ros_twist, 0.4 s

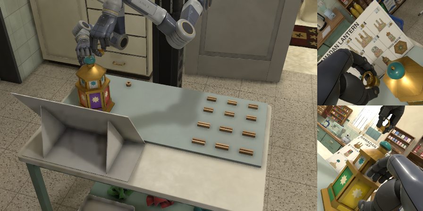R 491 -139 983, 56 41 -72, 58 42 69, 50, tips 14 15 124, 21 79 125, 4 79 125, -12 80 122, -27 82 109. L 576 -34 1133, -1 0 -100, -99 14 1, 17, tips 15 -31 124, 24 -63 125, 7 -62 125, -10 -43 56, -22 -42 51. Base. Camera 1598 583 1813, -73 -27 -63, -35 94 1

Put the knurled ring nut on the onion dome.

right_twist: {linear: {x: 0.000, y: -0.001, z: 0.000}, angular: {x: 0.00, y: 0.00, z: 0.00}}
right_gripper: {position: 0.050}
right_thumb: {thumb_x: 0.000, thumb_y: 0.000, thumb_z: 0.000}
right_index: {index_x: 0.000, index_y: 0.000, index_z: 0.000}
right_middle: {middle_x: 0.000, middle_y: 0.000, middle_z: 0.000}
right_ring: {ring_x: 0.000, ring_y: 0.000, ring_z: 0.000}
right_little: {little_x: 0.000, little_y: 0.000, little_z: 0.000}
left_twist: {linear: {x: 0.020, y: -0.110, z: 0.007}, angular: {x: 0.00, y: -0.01, z: 0.23}}
left_gripper: {position: 0.001}
left_thumb: {thumb_x: -0.002, thumb_y: 0.002, thumb_z: -0.001}
left_index: {index_x: 0.001, index_y: 0.001, index_z: 0.000}
left_middle: {middle_x: 0.000, middle_y: 0.000, middle_z: 0.000}
left_ring: {ring_x: 0.000, ring_y: 0.000, ring_z: 0.000}
left_little: {little_x: 0.000, little_y: 0.000, little_z: 0.000}
cmd_vel: {linear: {x: 0.000, y: 0.000}, angular: {z: 0.000}}
